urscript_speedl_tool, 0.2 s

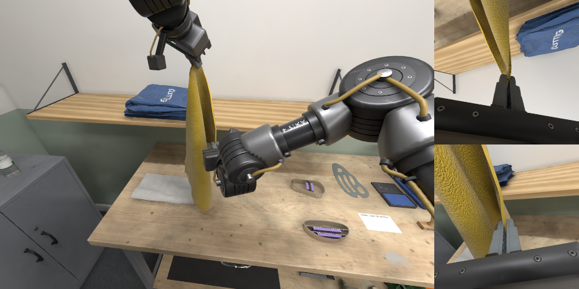R -6 338 485, -24 21 95, 97 0 24, 3. L -55 82 498, 18 64 75, -79 -35 50, 3. Base. Head 6 34. Camera 833, 0 57 82, 100 0 0

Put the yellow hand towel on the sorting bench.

speedl(in_tool([0.007, 0.023, -0.011, 0.02, -0.07, -0.08]), a=5) # right
rq_move(255) # right
speedl(in_tool([0.003, -0.001, -0.001, 0.04, -0.01, 0.03]), a=5) # left
rq_move(254) # left
set_base([0.000, 0.000, 0.00])
set_head([0.00, 0.00])
